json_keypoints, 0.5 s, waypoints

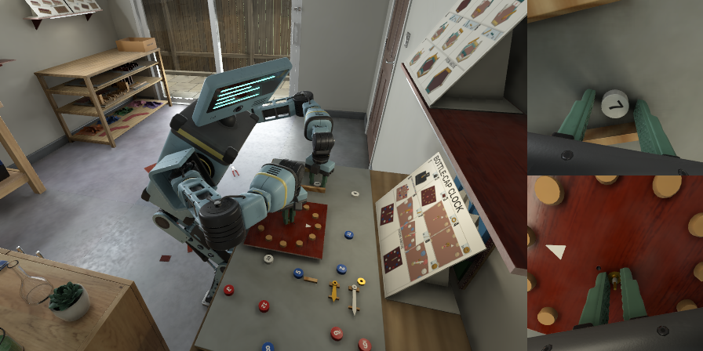R 417 -205 904, 0 -1 -100, -78 -63 1, 14. L 500 61 879, -1 1 -100, 90 -44 -1, 46. Base. Camera 513 -904 1606, -21 78 -59, 97 24 -3
{"right": {"points": [417.3, -203.7, 1023.7, 430.1, -194.4, 903.5, 403.4, -215.9, 903.9]}, "left": {"points": [500.4, 59.8, 999.1, 529.4, 46.1, 878.8, 469.8, 75.2, 879.4]}, "base": [0.0, 0.0, 0.000]}

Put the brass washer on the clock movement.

{"right": {"points": [416.9, -203.6, 1018.3, 438.8, -187.1, 898.0, 394.3, -223.0, 898.6]}, "base": [-0.1, 0.2, 0.000]}
